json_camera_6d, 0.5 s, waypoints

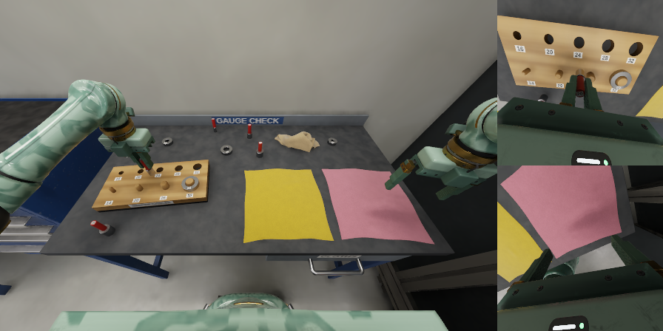R 431 61 427, 1 65 76, 97 19 -17, 110. L -323 -5 519, 1 65 76, 100 1 -2, 14. Base. Head 0 50. Camera 1347, 0 -64 -77
{"right": {"position": [0.431, 0.061, 0.427], "rotation": [0.254, -0.737, 0.626, 0.967, 0.189, -0.171], "gripper": 0.110}, "left": {"position": [-0.323, -0.005, 0.519], "rotation": [0.017, -0.759, 0.651, 1.000, 0.006, -0.019], "gripper": 0.014}, "base": [0.000, 0.000, 0.000], "head": [-0.001, 0.871]}

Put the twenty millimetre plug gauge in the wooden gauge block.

{"right": {"position": [0.432, 0.061, 0.427], "rotation": [0.254, -0.737, 0.626, 0.967, 0.188, -0.171], "gripper": 0.110}, "left": {"position": [-0.403, -0.029, 0.564], "rotation": [-0.151, -0.754, 0.639, 0.989, -0.115, 0.097], "gripper": 0.000}, "base": [0.000, 0.000, 0.000], "head": [-0.002, 0.872]}
